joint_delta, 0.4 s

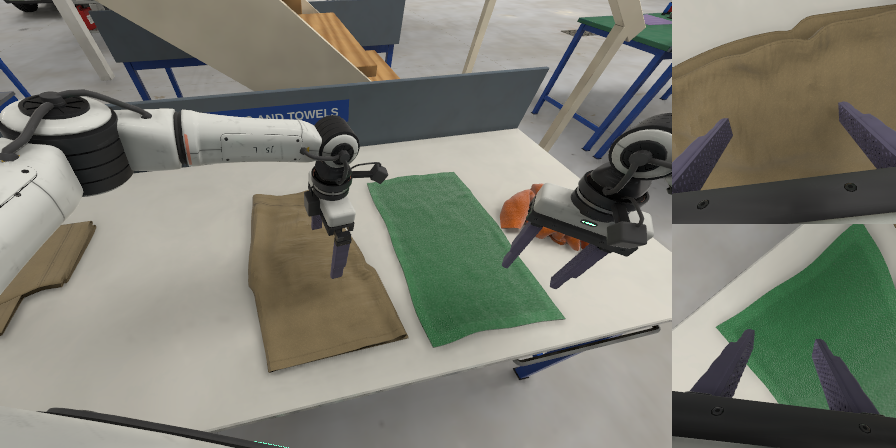R joints 79 57 -81 100 -96 91 -114, 466 -304 934, 0 0 -100, 41 91 0, 70. L joints 88 18 -102 79 -90 81 0, 498 88 881, -3 7 -100, -88 -48 -1, 128. Torso joints 400. Base. Head 9 49. Camera 147 12 1366, 65 10 -75, 15 -99 0

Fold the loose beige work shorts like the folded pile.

R497353488444483495747500 L516569487572501527473488 B500500500
